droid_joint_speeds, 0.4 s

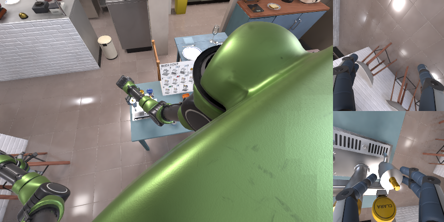R joints 3 26 62 -23 -93 -75, 621 -253 964, 9 26 -96, 29 92 27, 50, tips 0 -34 145, 12 33 147, -12 33 147. L joints 18 36 57 -13 -103 -16, 688 442 1044, 45 16 -88, -89 4 -45, 126, tips 0 75 145, 12 -74 147, -12 -74 147. Torso joints 831. Base. Head -48 63. Camera 78 -46 1816, 30 -34 -89, -74 -67 0

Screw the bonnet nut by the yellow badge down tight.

[0.00, 0.00, 0.00, 0.00, -0.01, 0.02, 0.67, 0.000, 0.015, 0.000, 0.000, -0.003, 0.000, 0.000, 0.000, 0.000, 0.00, 0.00, 0.00, 0.00, 0.00, 0.00, 0.00, 0.000, 0.000, 0.000, 0.000, 0.000, 0.000, 0.000, 0.000, 0.000, 0.000, 0.000, 0.000, 0.000, 0.00, 0.00]
